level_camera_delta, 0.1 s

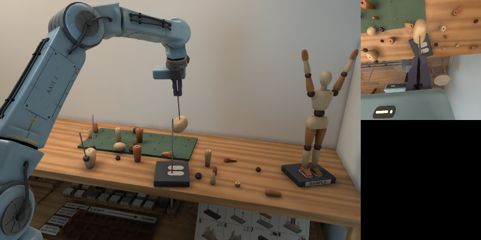R -2 258 984, 7 98 17, 99 -5 -11, 3. Camera 541, 1 34 94, 100 -2 0

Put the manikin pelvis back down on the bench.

R461498501492485499497
